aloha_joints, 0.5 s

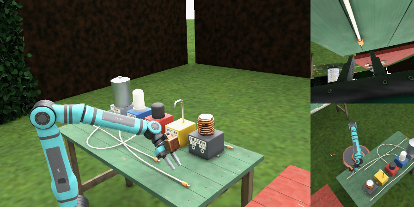R joints 40 -10 123 -53 53 88, 385 -463 88, -13 -72 -68, 98 -18 0, 36. Camera -645 -1195 882, 73 59 -33, 61 -79 -7
[0.706, -0.175, 2.147, -0.926, 0.922, 1.540, 0.33]

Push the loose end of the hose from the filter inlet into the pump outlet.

[0.803, -0.080, 2.189, -1.035, 0.785, 1.640, 0.33]
